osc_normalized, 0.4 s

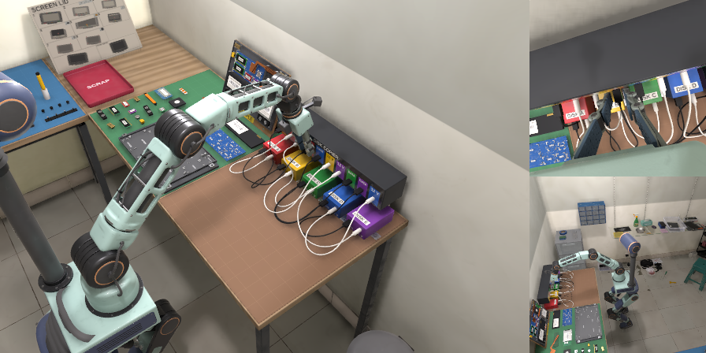R 739 70 131, 35 0 -94, 1 -100 0, 27. Base. Camera -32 -771 1082, 42 59 -69, 80 -59 -1

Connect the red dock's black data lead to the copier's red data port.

[-0.039, -0.005, 0.088, 0.000, 0.000, 0.000, 0.61, 0.000, 0.000, 0.000]
